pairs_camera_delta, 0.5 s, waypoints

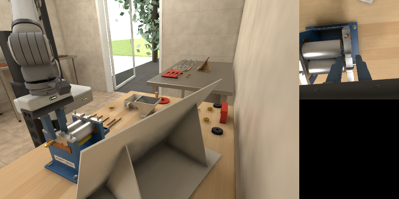R -260 91 445, 4 92 39, -43 37 -82, 26. Base. Camera 1245, -2 -92 -39

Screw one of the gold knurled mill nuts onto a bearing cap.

position x=+6 y=-75 z=+42 rotation rx=-0.1 ry=-14.6 rz=-5.9 grip=+22 | base forward=+0 left=+0 turn_left=+0.0
